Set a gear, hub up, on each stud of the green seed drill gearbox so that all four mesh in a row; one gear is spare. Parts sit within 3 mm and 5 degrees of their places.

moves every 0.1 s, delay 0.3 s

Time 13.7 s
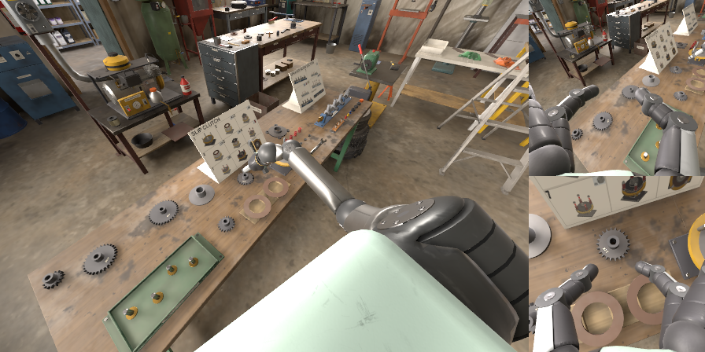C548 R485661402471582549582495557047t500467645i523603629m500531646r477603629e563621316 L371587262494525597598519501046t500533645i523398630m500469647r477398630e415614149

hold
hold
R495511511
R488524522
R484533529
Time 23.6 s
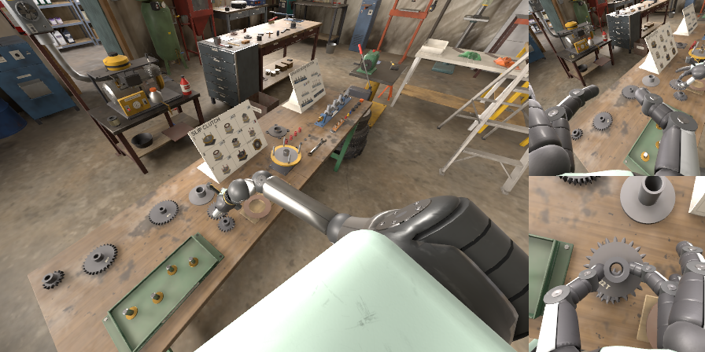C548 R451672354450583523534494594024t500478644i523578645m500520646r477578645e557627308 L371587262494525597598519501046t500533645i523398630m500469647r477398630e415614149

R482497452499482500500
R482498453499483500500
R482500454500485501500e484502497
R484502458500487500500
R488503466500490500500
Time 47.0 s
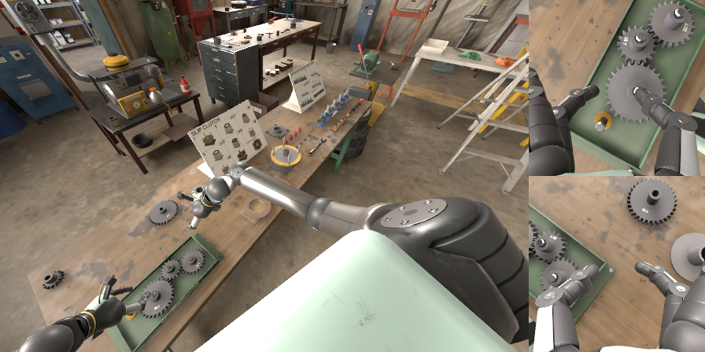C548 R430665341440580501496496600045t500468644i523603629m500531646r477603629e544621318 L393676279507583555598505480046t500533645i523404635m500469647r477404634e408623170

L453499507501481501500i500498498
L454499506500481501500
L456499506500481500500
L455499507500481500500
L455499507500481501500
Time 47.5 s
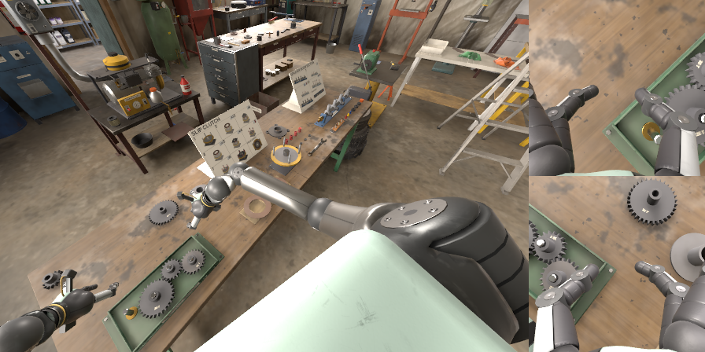C548 R430665341440580501496496600045t500468644i523603629m500531646r477603629e544622318 L367676283490583555599504511046t500533645i523399630m500469647r477397629e406624175

L454499507500481501500
L454499507500481501500
L453500508500481501500
L451501508500481501500
L450504508501482501500e482489529
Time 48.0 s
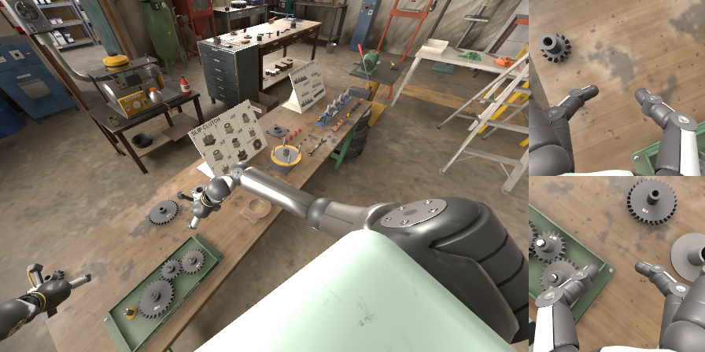C548 R430665341440580501496496600045t500468644i523603629m500531646r477603629e544622318 L339676287471583547588504548046t500533645i523398630m500469647r477397629e401624189

L452510508501483501500
L457514507500485501500
L467515505500488501500
L480510503500493501500
L492503501
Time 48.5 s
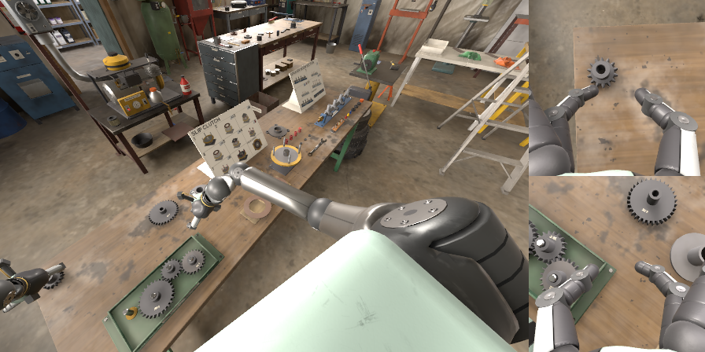C548 R430665341440580501496496600045t500468644i523603629m500531646r477603629e544622317 L312680292457583535567504574046t500533645i523398630m500469647r477397629e393619206

hold
L502499498500500501500
L502499499
L502499500
hold
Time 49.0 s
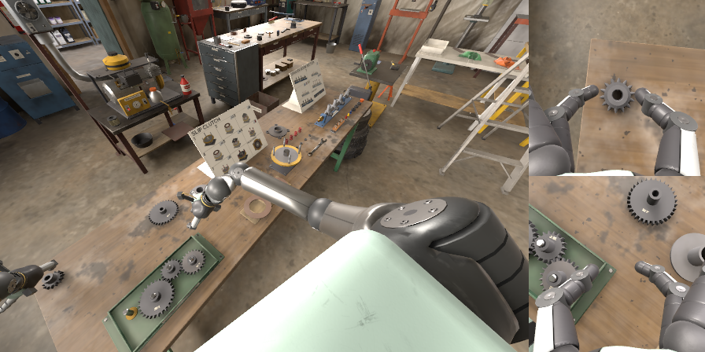C548 R430665341440580501496496600045t500468644i523603629m500531646r477603629e544622317 L304684293453583531560504580046t500533645i523398630m500469647r477397629e391617211

hold
L503498500
hold
hold
hold
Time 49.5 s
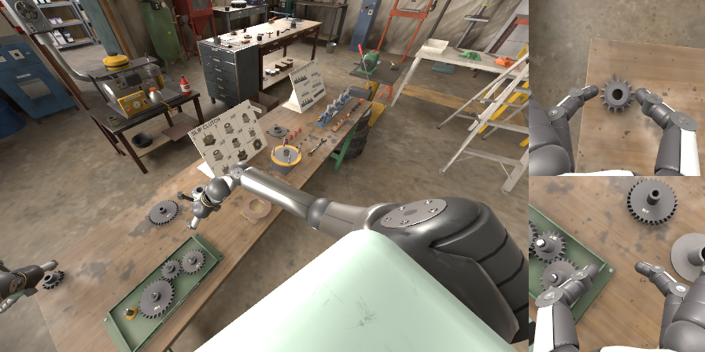C548 R430665341440580501496496600045t500468644i523603629m500531646r477603629e544622317 L304684293453583531560504580046t500533645i523398630m500469647r477397629e391617210

L502509499m500501500
L503518498500499500500t500496500i500501501m500507499r500501501
L503519498t500499500i500499500m500501500r500500499
L502513499t500497500m500504500r500501500
L502507500t500499500m500499500r500499499
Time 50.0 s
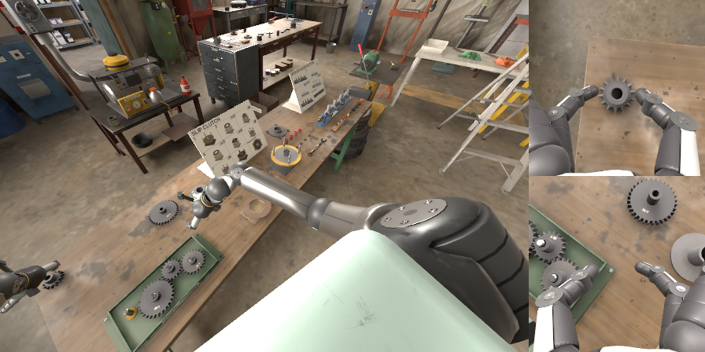C548 R430665341440580501496496600045t500468644i523603629m500531646r477603629e544622317 L304689292453583531560504580044t500532645i523398630m500470646r477398629e392617212

Lm500499500r500496496
Lr500496496
Lt500499500m500501500r500497497
Lt500495500m500505500
Lt500492500m500509500
Lt500489500m500511500
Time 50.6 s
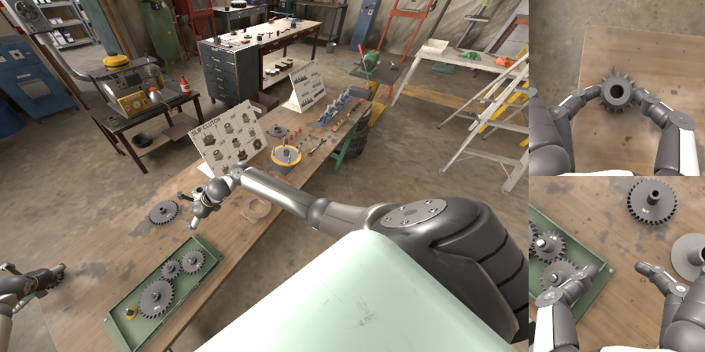C548 R430665341440580501496496600045t500468644i523603629m500531646r477603629e544622317 L304693292453583531560504580041t500530645i523398630m500471646r477400632e392618213

Lt500497500m500502500r500497497
Lt500494498i500501500m500509497r500498498
Lt500486495i500503502m500522491r500501501
Lt500479491i500506505m500532484r500504503
L502497499i500506504m500530485r500506504
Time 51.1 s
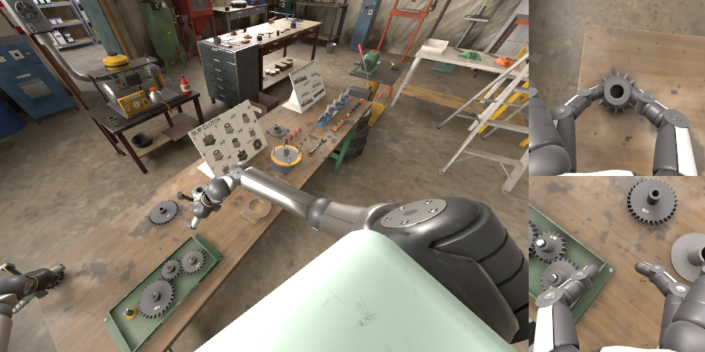C548 R430665341440580501496496600045t500468644i523603629m500531646r477603629e544622317 L304693292453583531560504580028t500524645i523399631m500478647r477401632e392618213

L502488499t500478491i500505503m500531485r500506505
L502477499i500503502r500507504e496498494
L504464499i500501500r500507504e496498490
L509458497r500507504
L516462495r500507504
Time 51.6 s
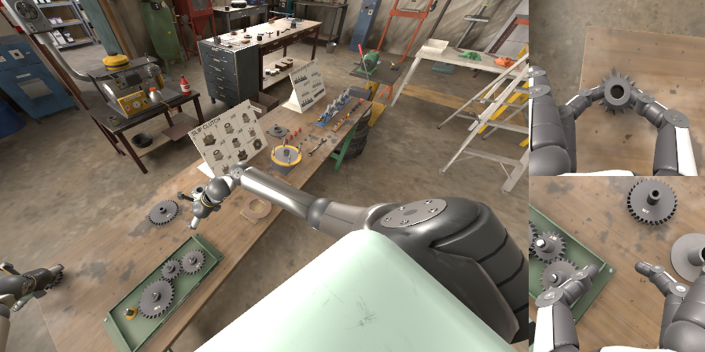C548 R430665341440580501496496600045t500468644i523603629m500531646r477603629e545622317 L305690292453583531559504580025t500522644i523411640m500480646r477407637e393618212

L523475493i500497498r500507504
L518487495
hold
Lr500503501
hold
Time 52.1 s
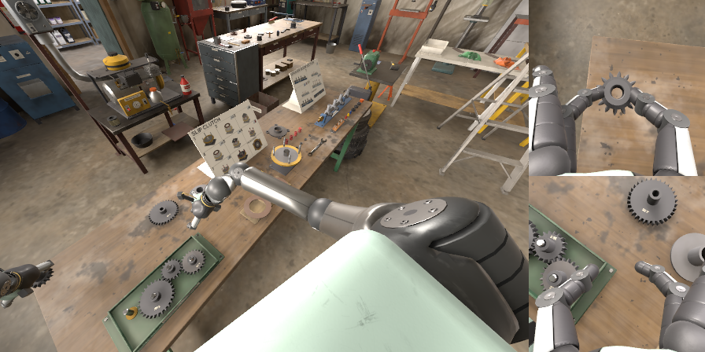C548 R430665341440580501496496600045t500468644i523603629m500531646r477603629e544622318 L312674290453583531559504580024t500522644i523415643m500480646r477419644e395621203

L504498499500501500500
L518497494500503500500
L533497489500505500500
L544497486500508500500e518512473
L549497485500510501500e519511471
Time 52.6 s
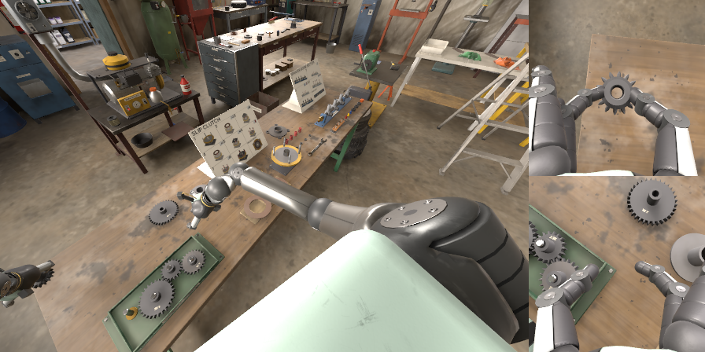C548 R430665341440580501496496600045t500468644i523603629m500531646r477603629e545621317 L315674289454583531561504579024t500522644i523415642m500480646r477422645e397622201

L550498484500511500500e522510471
L550498485500511500500e523508473
L549498485500512500500e521505474
L550498485500512500500e520503473
L550498485500512500500
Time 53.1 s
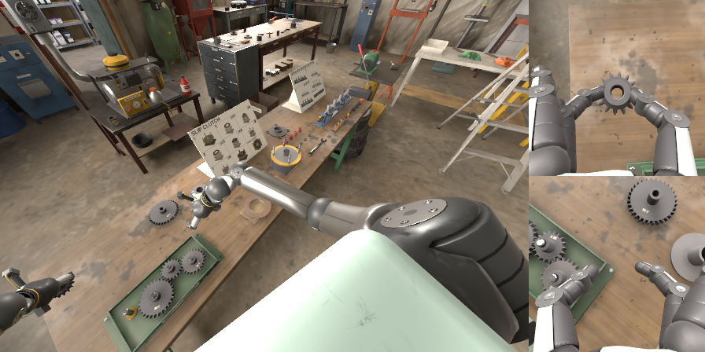C548 R430665341440580501496496600045t500468644i523603629m500531646r477603629e544621318 L340673282459583539574505567024t500522644i523415642m500480646r477422645e409628185

L550498484500513500500
L550498484500512499500
L550499485500511499500
L549501486500511500500e518493472
L547503486500510500500
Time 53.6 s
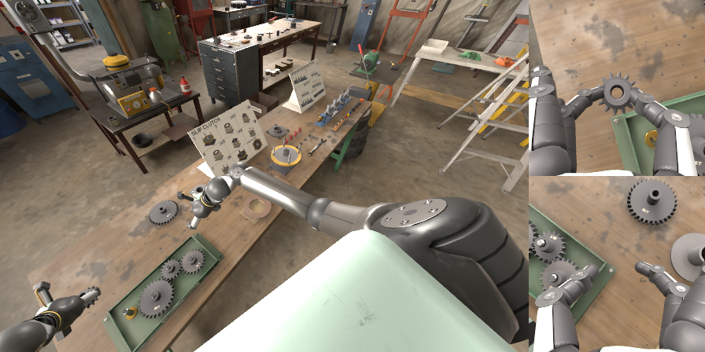C548 R430665341440580501496496600045t500468644i523603629m500531646r477603629e544621318 L364673274468582547586505550024t500522644i523415642m500480646r477422645e418628172

L538504488500507500500
L530504491500505500500
L516502495500503500500
hold
hold
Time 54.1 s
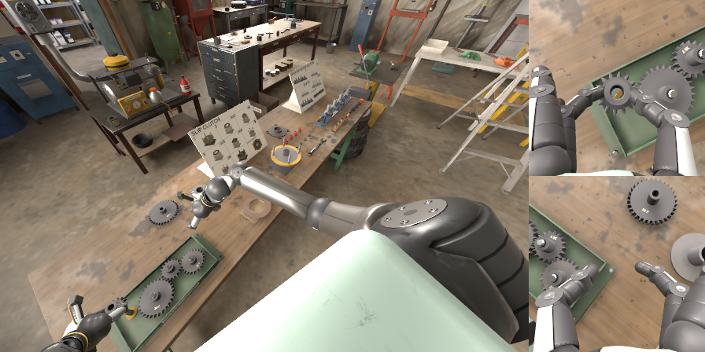C548 R430665341440580501496496600045t500468644i523603629m500531646r477603629e544621318 L387674267477583551594505535024t500522644i523415642m500480646r477422645e429625158

L501499499
hold
L502502499501501500500
L502507499501502500500
L502509499
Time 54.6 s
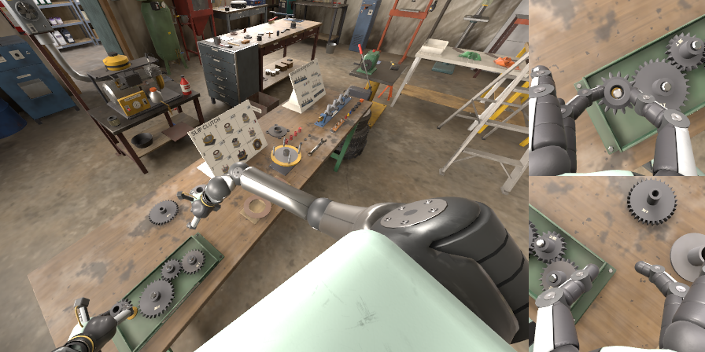C548 R430665341440580501496496600045t500468644i523603629m500531646r477603629e544621318 L389675267478583552594504533024t500522644i523414642m500480646r477422645e432625155

L501509499500501500500
L501510499
L501511499
L501512499
L501512499
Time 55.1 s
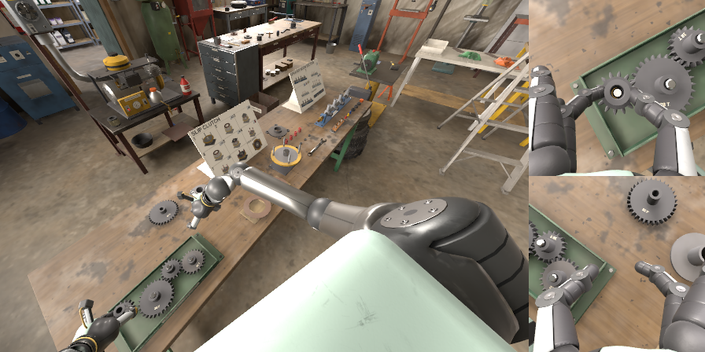C548 R430665341440580501496496600045t500468644i523603629m500531646r477603629e544621318 L390680267479583553595504531024t500522644i523414642m500480646r477422645e433625155

L501510499
L501509499
L501508499e499500500
L501507499
hold
